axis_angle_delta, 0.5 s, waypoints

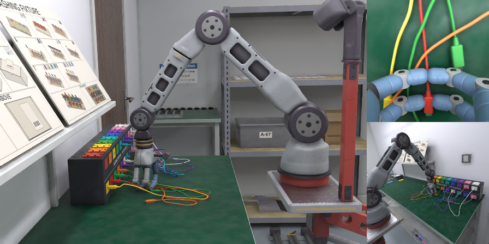R 814 -48 -3, -2 1 -100, 25 97 1, 0, tips 18 -6 130, 18 7 130, -18 12 130, -18 -12 129. Base. Camera 656 1373 476, 2 -99 -17, -100 -1 -2

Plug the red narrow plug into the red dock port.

position: -0.8 0.3 2.4; rotation: -0.19 -0.73 0.65 0.9; gripper: 0.0; thumb: 0.0 1.7 -1.3; index: 0.0 -2.5 -1.9; middle: 0.0 -2.4 -1.7; ring: 0.0 2.5 -1.7
